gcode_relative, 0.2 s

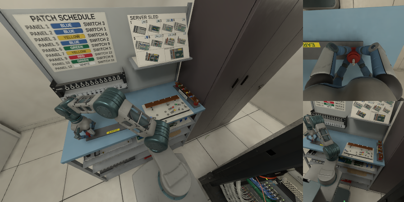R 483 412 32, 0 0 -100, 71 70 0, 25, tips 0 -22 156, 22 0 156, 0 22 156, -22 0 156. Base. Camera 16 134 675, 67 -25 -70, -35 -94 0

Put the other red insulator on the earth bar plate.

G91 G1 X0.0 Y0.0 Z0.0 A0.0 B0.0 C0.0 S25.3
M100 (thumb) 0.0 -10.6 4.2
M100 (index) 18.6 2.0 9.0
M100 (middle) 0.0 17.6 8.0
M100 (ring) -18.9 2.0 8.2
